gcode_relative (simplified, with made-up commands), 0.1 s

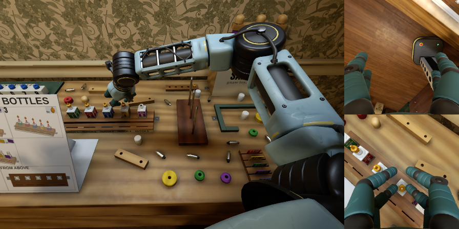R 613 -96 117, 56 10 -82, 18 -98 1, 14, tips 19 -15 131, 19 15 131, -19 15 131, -19 -15 131. L 329 404 241, 0 0 -100, 0 -100 0, 112, tips 19 66 131, 19 -66 131, -19 -66 131, -19 66 131. Base. Head -30 48. Camera 121 -39 518, 58 -34 -74, -51 -86 0

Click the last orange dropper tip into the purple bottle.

T1 G91 G1 X9.9 Y-15.6 Z5.2 A0.2 B-0.1 C-1.5 S14.0
